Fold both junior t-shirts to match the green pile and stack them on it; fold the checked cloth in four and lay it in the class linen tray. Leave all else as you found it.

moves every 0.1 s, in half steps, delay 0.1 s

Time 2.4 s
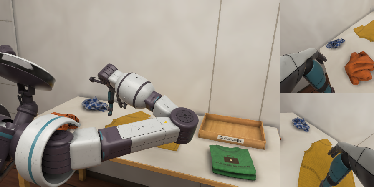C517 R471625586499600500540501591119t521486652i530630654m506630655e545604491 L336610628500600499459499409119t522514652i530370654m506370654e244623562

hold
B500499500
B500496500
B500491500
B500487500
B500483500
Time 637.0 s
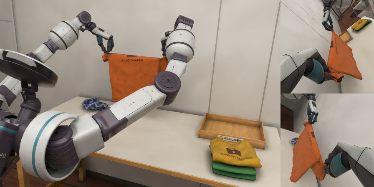C517 R544558642502597525458478588000t520548654i530564655m506557653e528572518 L447559685512596526401513500000t519453654i528435656m506437654e350570608

R531522565516502496500 L531522565513498490500
R531526565520502496500 L531524565516498491500
R530528563522502496500 L530524563517498493500
R529530555519500494500 L527526556517496493500
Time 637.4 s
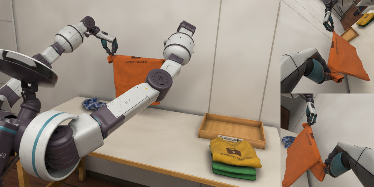C517 R550563656503594535458469586000t520548654i530564655m506557653e521573527 L453564699518593533402519500000t519453654i528435656m506437654e361571607

R523532547517500495500 L522528545515498494500
R513532533514500497500 L513532533511498496500e500518506
R509536518509500496500 L506536519507498497500
R501544497e547554466 L497542499
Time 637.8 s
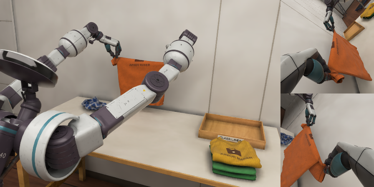C517 R555570667505589546457460581000t520548654i530564655m506557653e518577532 L459571710520589542403522501000t519452654i528435656m506436654e367573606

R493554483e562564449 L491552484
R489558472 L487556473
R484558465 L484558465
R482552462498500501500 L481552463
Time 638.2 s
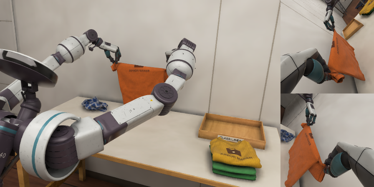C517 R554581664507588548457459581000t520548654i530564655m506557653e529590523 L457581707520588544403522500000t519452654i528435656m506436654e353585612

R482546460496500501500 L480546461496502501500
R480542456493500503500 L478542457494502502500
R479542454491500504500e530522451 L479542454493502503500e448524504
R479540453491498504500e527518450 L479542454491502504500
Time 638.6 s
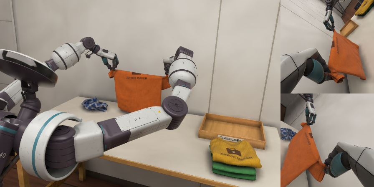C517 R550591656507589546458461582000t520548654i530564655m506557653e539600512 L453592699520588543402522500000t519452654i528435656m506436654e339595614

R478538451491498504500 L477538453491502504500
R479540453491500504500 L477538453491500504500
R478538455491500504500 L477538453493500503500
R478538455491498504500 L479536453493502503500
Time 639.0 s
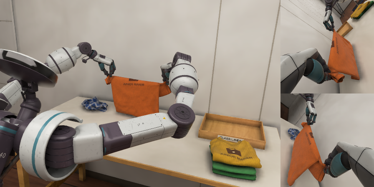C517 R545600645506591540458466584000t520548654i530564655m506557653e544604501 L449601689518591538402519500000t519452654i528435656m506436654e328600614

R479538453490498502500 L477538453493502503500
R479538453492500501500e516510455 L477538453493502505500e457512496
R479536453493500503500e516508455 L477536453493502505500
R478534451493500503500e514510455 L479534453493500503500
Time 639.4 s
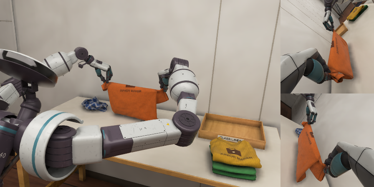C517 R541609635505594535458470586000t520548654i530564655m506557653e548608491 L444609678516593534401517500000t519453654i528435656m506437654e319604613

R478534451492498501500e513510456 L479536453493500503500
R479536453490498502500 L477536453493502505500
R479536453491500504500 L477534453493502505500
R479536453493500503500 L478534451
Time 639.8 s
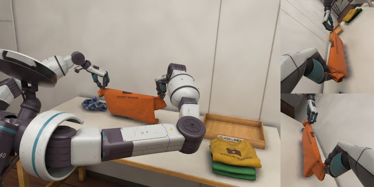C517 R536616624504595530458475587000t520548654i530564655m506557653e551610481 L439617668514594530401514500000t519453654i528435656m506437654e310607611

R478534451492498501500 L476536451495500504500
R478534451492498501500 L477534453493502505500
R479534453492500501500e507502458 L479536453491502504500
R479536454491500504500e506500461 L479536453493502503500e468508489
